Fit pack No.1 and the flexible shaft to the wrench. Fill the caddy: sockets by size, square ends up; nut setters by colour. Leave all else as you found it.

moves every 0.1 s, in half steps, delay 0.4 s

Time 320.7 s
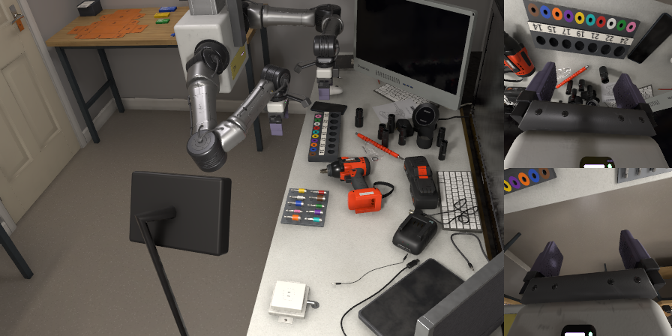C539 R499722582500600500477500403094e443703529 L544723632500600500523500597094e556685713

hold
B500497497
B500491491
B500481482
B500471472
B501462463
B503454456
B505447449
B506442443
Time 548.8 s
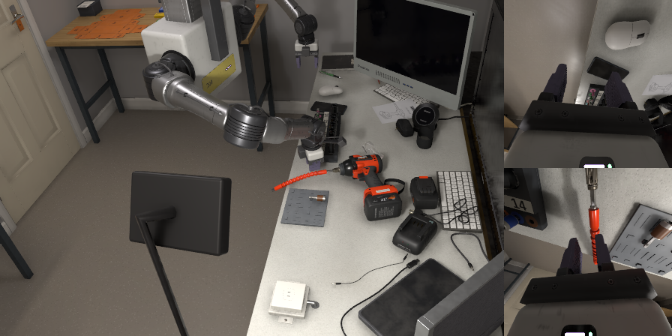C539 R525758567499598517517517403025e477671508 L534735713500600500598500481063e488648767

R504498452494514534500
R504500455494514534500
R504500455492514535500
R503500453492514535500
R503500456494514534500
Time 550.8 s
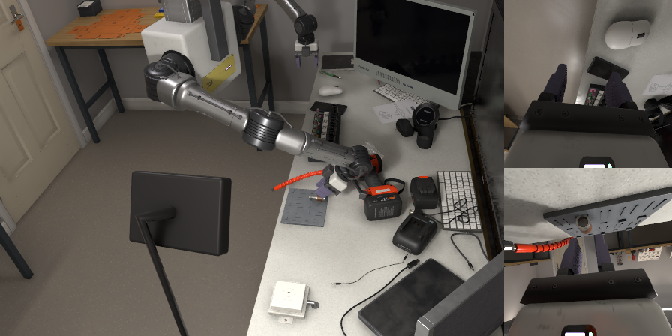C539 R527763539435574515477500403025e487686525 L534735713500600500598500481063e488648767

hold
hold
R499500498500500500475
hold
hold
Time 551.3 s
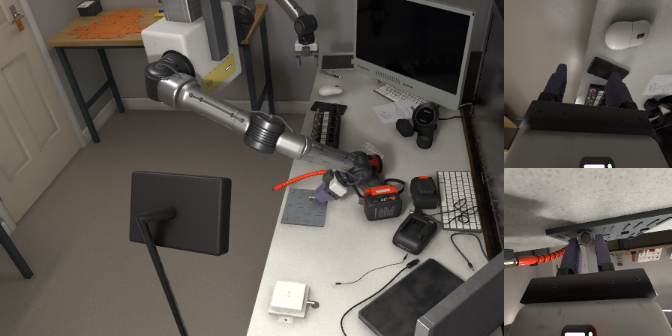C539 R527768539435574515477500403025e488690527 L534735713500600500598500481063e488648767

hold
hold
hold
hold
hold
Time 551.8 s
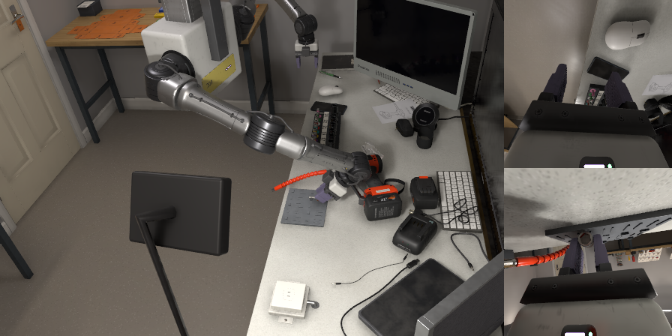C539 R526768539435574515477500403020e487690527 L534735713500600500598500481063e488648767

R501480502502500499500
R501458502502498496500
R503448503503494485500e488440458
R502450512504490473500
R501454523506486466500
R500458531508486465500
R501466538508486465500
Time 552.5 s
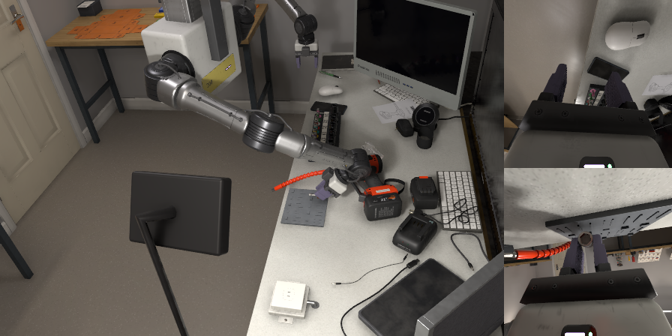C539 R526764539436575515478501403019e487687524 L534735713500600500598500481063e488648767

R500474544508486465500
R500484550508486465500
R498490551508486465500e487474485
R498496554508486465500e491478489
R498498554508486465500e492488491
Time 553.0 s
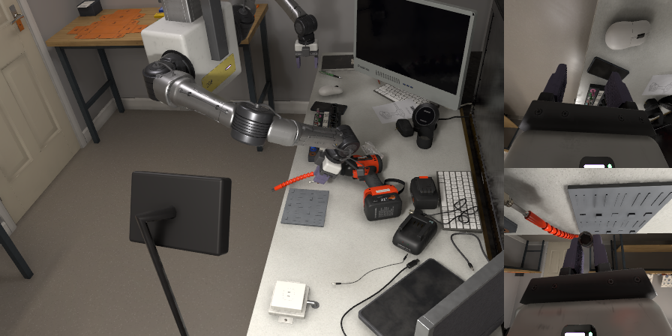C539 R527753546459590513491510401019e480671512 L534735713500600500598500481063e488648767

R498500554508484465500e494496492
R498498554508484465500
R498500554506486466500
R498500554505486465500
R499498555506486464500
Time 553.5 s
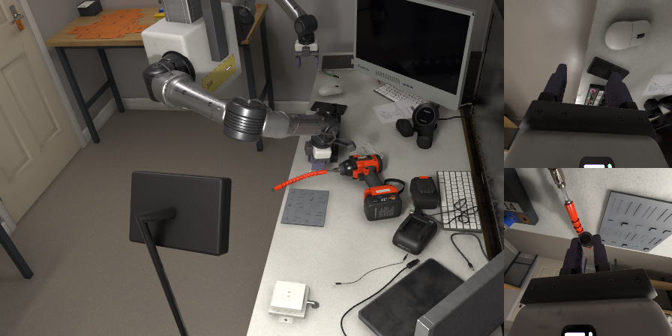C539 R526750560488598515509517402019e476665507 L534735713500600500598500481063e488648767

R499498555508486465500
R498498554508486465500
R498498557508486465500
R498496557508486465500
R496500555506486464500
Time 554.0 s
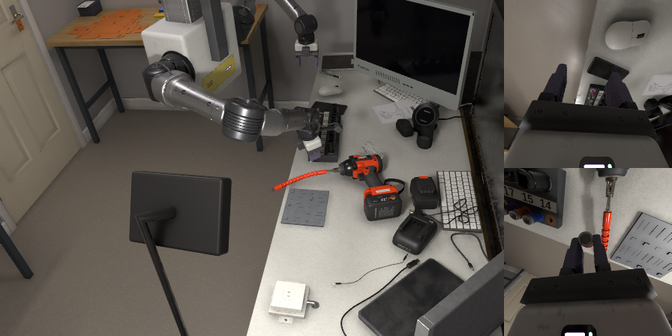C539 R526750574518596521528516405019e476665507 L534735713500600500598500481063e488648767

R498508551506486464500
R497516547506486466500
R499522537506486469500
R501528523505488472500
R502534512503492479500
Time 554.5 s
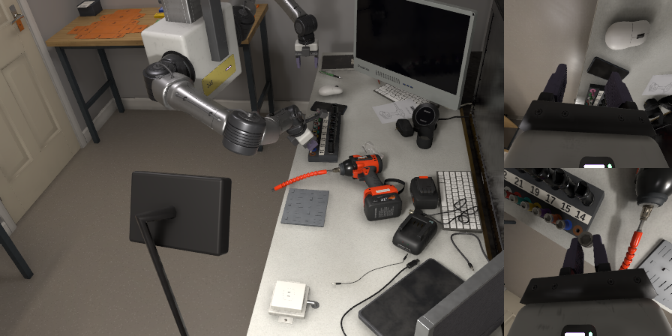C539 R525750589544584531544510411019e475677507 L534735713500600500598500481063e488648767

R501532504501494486500
R501518502
R500506500
R500500500502500499500
R500500500
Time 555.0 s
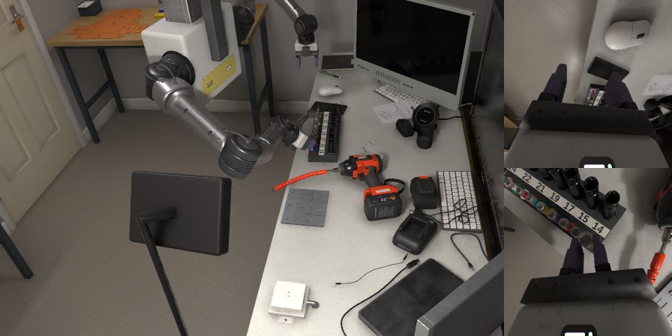C539 R525756598560569541555501417019e469696508 L534735713500600500598500481063e488648767

hold
hold
R502504499
R503508500e504498505
R501512502
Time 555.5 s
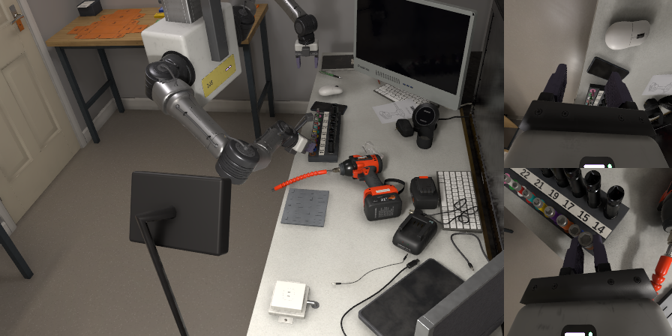C539 R525759598561567542557500418019e467699508 L534735713500600500598500481063e488648767

R501510502
R499512498
R499512498
R500512500
R500512500
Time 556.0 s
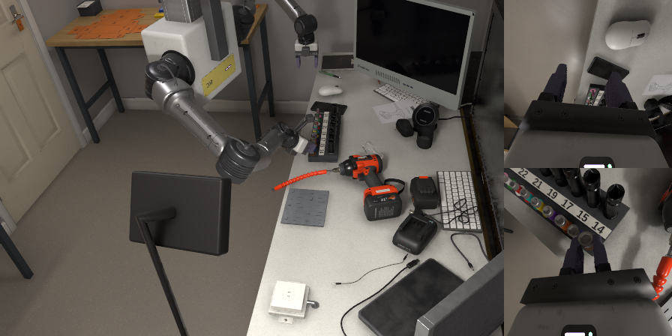C539 R525760598561567542557500418019e468699508 L534735713500600500598500481063e488648767

R500510500
R500506500
R500502500500500500510
R500502500500500500506
hold
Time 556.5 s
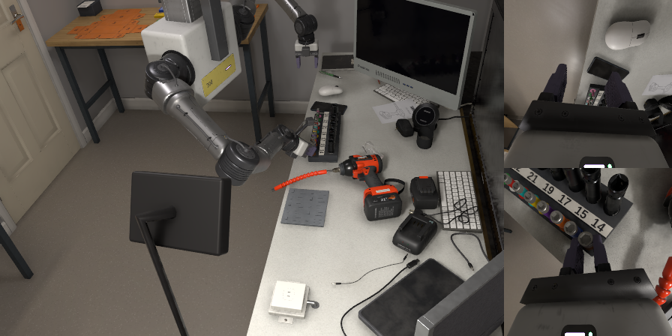C539 R525763598561567542557500418019e467702509 L534735713500600500598500481063e488648767

hold
hold
hold
hold
hold
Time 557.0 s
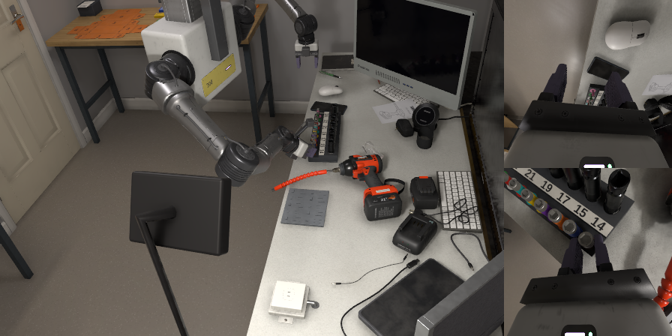C539 R525764598561567542557500418027e466703509 L534735713500600500598500481063e488648767

hold
R487492490
R475480482
R473466480
R478454482498500501539
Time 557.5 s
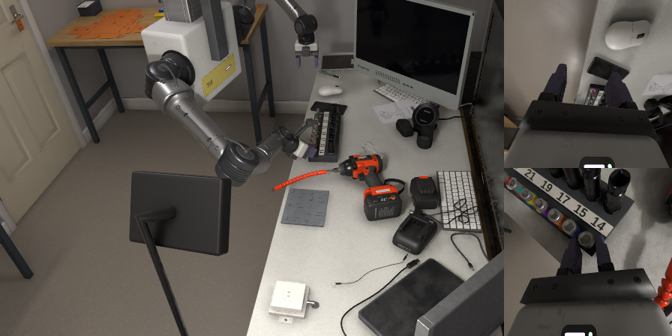C539 R525764598561567542557500418025e466703509 L534735713500600500598500481063e488648767

R471440480e487452469
R460430474e478444461
R452426467e466442456
R451428466e460444458
R460442474e465454467
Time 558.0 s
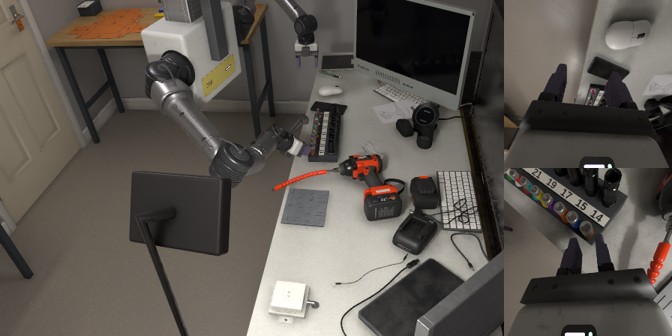C539 R520758594561567542557500418025e463698504 L534735713500600500598500481063e488648767

R473462483e472472476
R486480493e487486490
Re496494495
hold
hold
